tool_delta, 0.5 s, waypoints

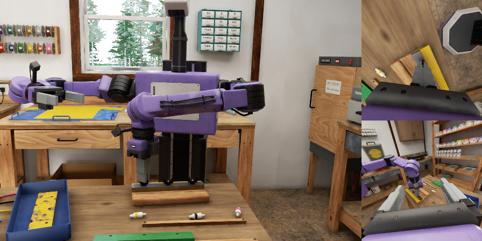R -341 139 974, 88 7 -47, -47 -5 -88, 94. L -104 360 911, 0 100 0, 48 0 88, 3. Camera 413, 0 20 98, 100 -2 0

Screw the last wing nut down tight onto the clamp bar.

R500500500 L500501500499500629497
